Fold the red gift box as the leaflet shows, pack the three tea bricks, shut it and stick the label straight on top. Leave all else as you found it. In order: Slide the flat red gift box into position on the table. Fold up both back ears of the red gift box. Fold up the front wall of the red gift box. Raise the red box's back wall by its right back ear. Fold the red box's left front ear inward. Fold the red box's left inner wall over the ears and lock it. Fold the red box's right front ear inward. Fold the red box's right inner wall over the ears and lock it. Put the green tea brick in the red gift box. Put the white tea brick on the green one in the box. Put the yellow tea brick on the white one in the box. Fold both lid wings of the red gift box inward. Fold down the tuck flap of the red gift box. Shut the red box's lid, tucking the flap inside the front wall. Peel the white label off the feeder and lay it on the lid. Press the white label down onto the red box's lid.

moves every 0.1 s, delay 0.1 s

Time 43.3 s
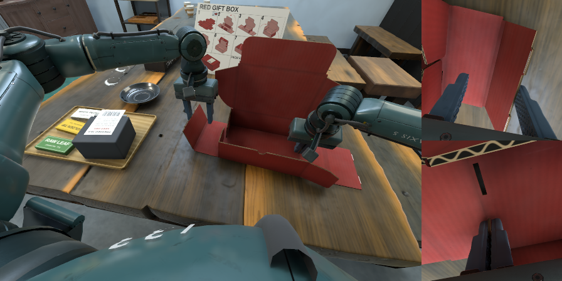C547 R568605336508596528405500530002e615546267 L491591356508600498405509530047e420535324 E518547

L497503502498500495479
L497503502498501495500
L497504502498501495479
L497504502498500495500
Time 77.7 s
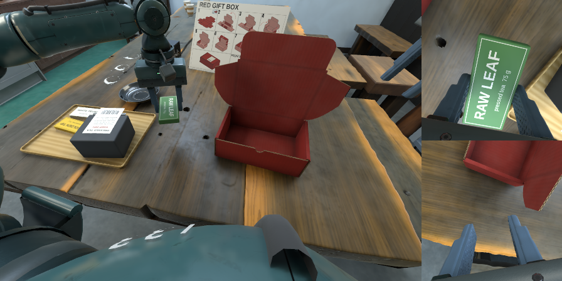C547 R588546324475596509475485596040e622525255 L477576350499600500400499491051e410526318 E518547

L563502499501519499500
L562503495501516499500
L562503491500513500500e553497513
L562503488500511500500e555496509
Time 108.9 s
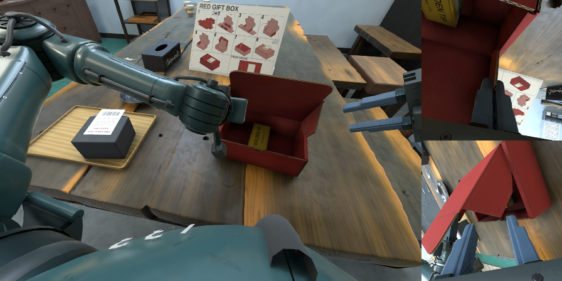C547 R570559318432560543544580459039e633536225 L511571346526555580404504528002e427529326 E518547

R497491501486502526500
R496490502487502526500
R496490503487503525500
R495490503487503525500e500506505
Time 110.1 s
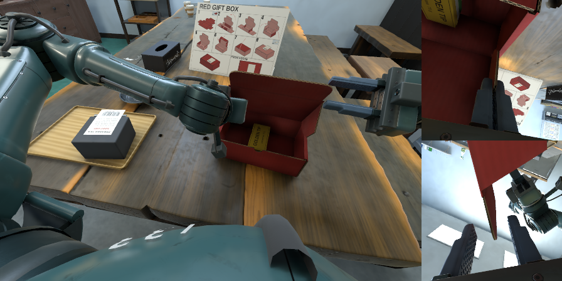C547 R556548326406500534471555422039e631547236 L511571346526555580404504528002e427529326 E518547

hold
hold
R500501501500500500484
R500501502500500500470
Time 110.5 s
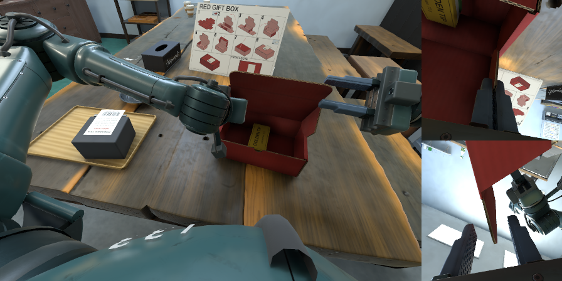C547 R555548326406500534471555422038e631547236 L511571346526555580404504528002e427529326 E518547

R500500502
R500500501500500500478 L498503501498499501510
L498503501498499501507
hold
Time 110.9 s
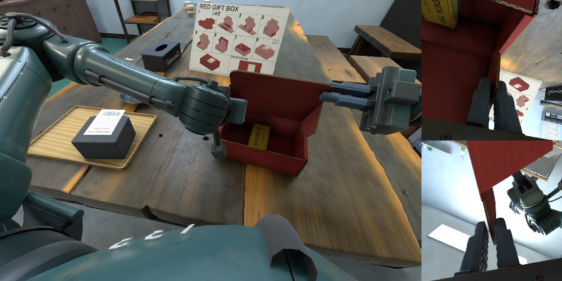C547 R555548326406500534471555422004e631547236 L511571346525555579404504527011e427529326 E518547

hold
R500500500500500500495 L500501502499500501508
hold
hold
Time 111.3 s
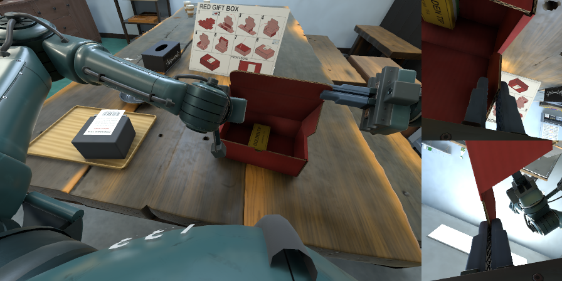C547 R555548326406500534471555422002e631547236 L511572346524557579404504527016e427529326 E518547

hold
L499498498500501500510
L492487489500504502500
L484477482499508504511
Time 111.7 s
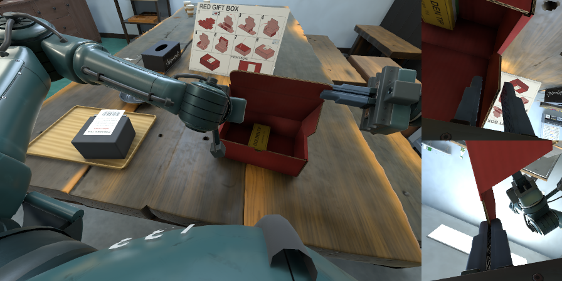C547 R555548326406500534471555422002e631546236 L509570345526557578404503529026e425528325 E518547

L477476488497513508500
L473481500494517510510
L470484507493518511500e448494469
R500501500502500499500 L472485508493518511505e456496470
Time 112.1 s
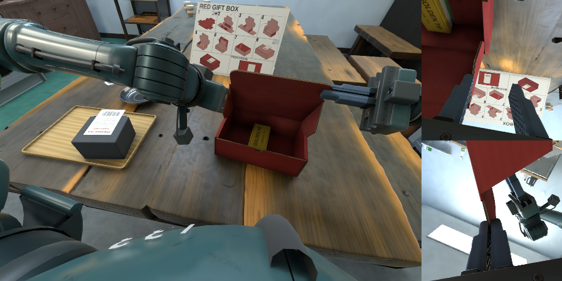C547 R555548326406500534471556422002e631546236 L498561343534566567414493550045e405524315 E518547

R499504496511500496500 L485488506495516509500
R497507493521500492500 L497491504496514507505
R497509492526500491500 L504495503496512507500
R497510492528500490500 L504495503496511507504
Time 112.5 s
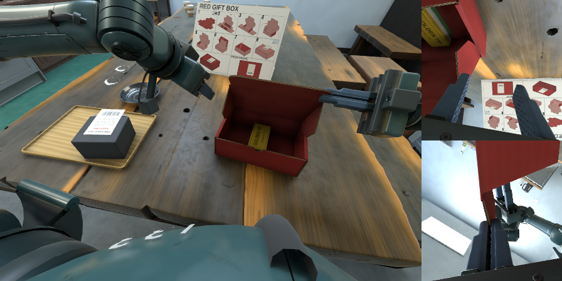C547 R554550324406500534477576438002e631549234 L495557345538574555428487568054e399523310 E518547

R498511493528500490500 L504495503496511507500
R498511495528500490500e500507495 L504496503496511507505
R499512496528500490500 L504496503496511508500
R499513496527500490500 L503495502496511507504
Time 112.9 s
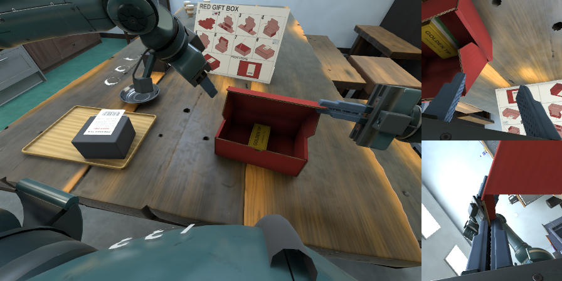C547 R553555321406500534490596474002e631553232 L496555346538582544441485579063e402521312 E518547

R499514496527500490500 L503495502496511507500
R499514497527500489500 L503495503496511507504
R499515497527500489500 L504494503496512507500
R499516497528500490500 L503495503496512507505
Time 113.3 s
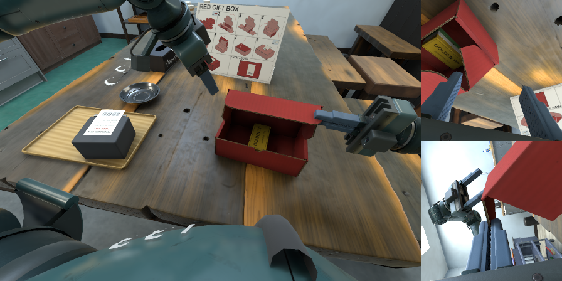C547 R553561319406500534505599513002e630558230 L498552347535588532457484589071e406519314 E518547

R499516498528500490500 L503495503496511507500
R499516498527500489500 L503495503496511507504
R499517499527500489500 L503494503496511507500e514492505
R499517499528500490500 L502495503496511507505e514491504
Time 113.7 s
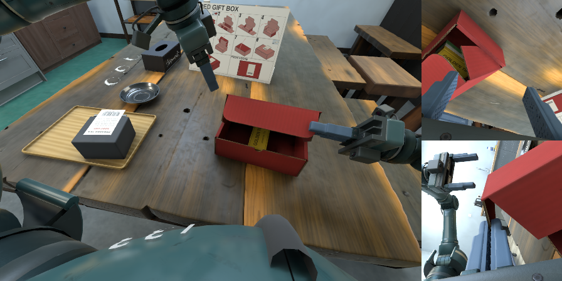C547 R552567318406500534518584551002e629563229 L499550348530593521474486596080e412516317 E518547

R500517499527500490500 L502494503496511507500
R500516500525501490500e497509498 L506496502496512507507
R500511500516501493500e498505499 L524501494495515509500
Re499502500 L542507487494517511506
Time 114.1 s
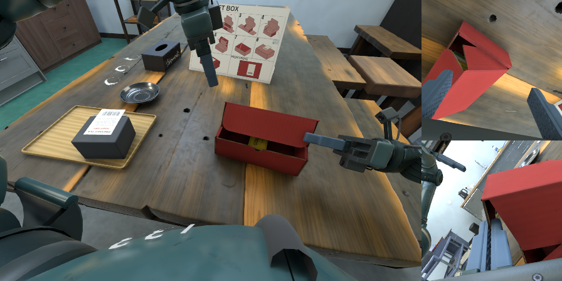C547 R553573318406500534528560575002e628568228 L503549348522597510494491599092e422513320 E518547

R500501500501500499500 L551509483494518512500
L552509482494519512506
L551510483494519511500
L547513484494517510500e566502497
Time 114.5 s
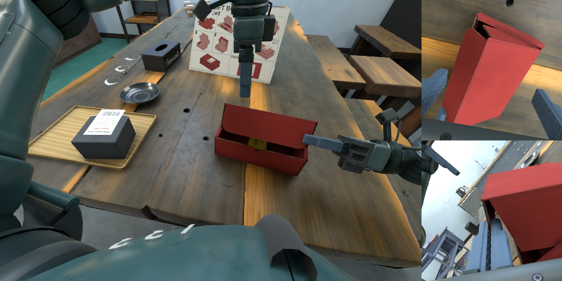C547 R552573318406500534528559576002e627568228 L525553341506600497522502597104e451512324 E518547

L534520487496512508500
L518526492498507504497
L506529496499503501500
L501529497500501500497
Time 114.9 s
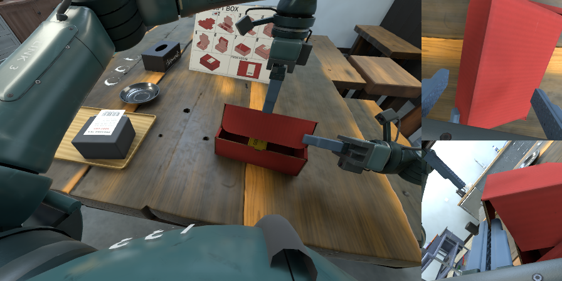C547 R552573317406500534528559576002e627568228 L535563337497600492534509594101e464516324 E518547

L499529497
L499527498e497511504
L499517499e498505502
hold
